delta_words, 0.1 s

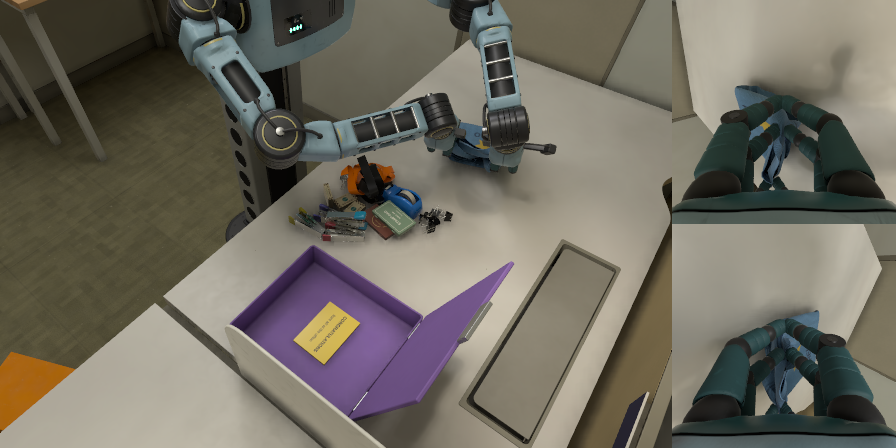R 255 739 878, 29 76 59, 28 -65 70, 0, tips 19 -4 131, 19 6 133, -19 9 132, -19 -7 132. L 386 734 809, 33 80 51, -25 59 -77, 0, tips 19 3 131, 19 -7 132, -19 -10 132, -19 7 130. Base. Camera 1563, 0 77 64, 100 0 0

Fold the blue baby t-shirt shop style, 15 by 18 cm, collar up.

R right 1 up 6 away 4t500519489i500468479m500468480r500530481 L right 2 up 6 away 4 tipaway 1t500481488i500530480m500532480r500473484 B500500500
